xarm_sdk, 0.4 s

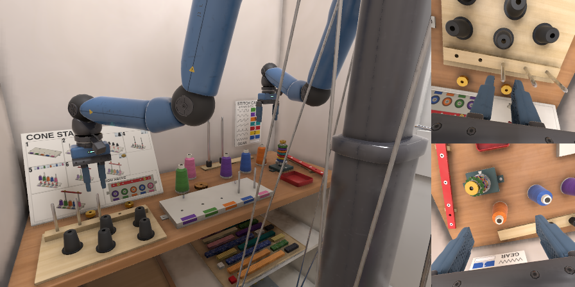R 502 -307 257, 0 0 -100, 0 100 0, 94. L 390 472 138, 0 0 -100, -1 100 0, 28. Base. Camera -324 498 424, 82 -51 -25, -52 -85 0
right.set_servo_cartesian([502.1, -307.4, 256.8, -180.0, 0.0, 180.0])
right.set_gripper_position(850)
left.set_servo_cartesian([390.1, 472.3, 137.7, 180.0, 0.1, -179.5])
left.set_gripper_position(252)
base.move(0.0, 0.0, 0.0)

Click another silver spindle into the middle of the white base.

right.set_servo_cartesian([502.4, -307.1, 256.7, -180.0, 0.0, 180.0])
left.set_servo_cartesian([390.3, 472.2, 106.1, 179.9, 0.0, -179.5])
